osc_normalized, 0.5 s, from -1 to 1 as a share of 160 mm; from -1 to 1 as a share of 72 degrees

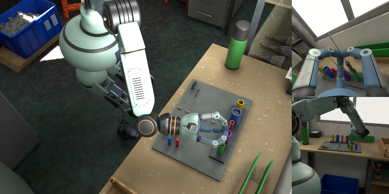R 578 -456 174, 99 14 -2, 6 -52 -85, 0, tips 0 -7 132, 7 4 132, -7 4 133. Base. Camera 498 -890 905, -23 55 -80, 96 28 -8

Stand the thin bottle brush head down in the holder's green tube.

[-0.002, -0.005, -0.239, -0.009, 0.068, 0.001, 1.00, 0.000, 0.000, 0.000, 0.000, 0.000, 0.000, 0.000, 0.000, 0.000, 0.000, 0.000, 0.000]
